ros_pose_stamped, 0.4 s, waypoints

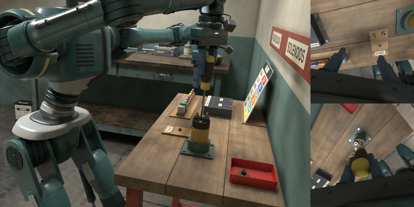R 458 79 272, 0 1 -100, -42 -91 -1, 29. L 387 289 183, -1 0 -100, -22 -98 0, 74. Base. Camera 705 -766 428, -41 86 -30, 89 45 6
right_pose: {position: {x: 0.4579, y: 0.0788, z: 0.2718}, orientation: {x: -0.976, y: 0.217, z: 0.001, w: 0.004}}
right_gripper: {position: 0.0290}
left_pose: {position: {x: 0.3871, y: 0.2892, z: 0.1826}, orientation: {x: -0.994, y: 0.108, z: 0.005, w: 0.000}}
left_gripper: {position: 0.0739}
base: {forward: 0.0000, left: 0.0000, turn_left: 0.000}

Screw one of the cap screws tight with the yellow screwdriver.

right_pose: {position: {x: 0.4597, y: 0.0793, z: 0.2687}, orientation: {x: -0.790, y: 0.613, z: 0.000, w: 0.004}}
right_gripper: {position: 0.0000}
left_pose: {position: {x: 0.3876, y: 0.2893, z: 0.1825}, orientation: {x: -0.994, y: 0.107, z: 0.003, w: 0.001}}
base: {forward: -0.0003, left: 0.0001, turn_left: 0.000}
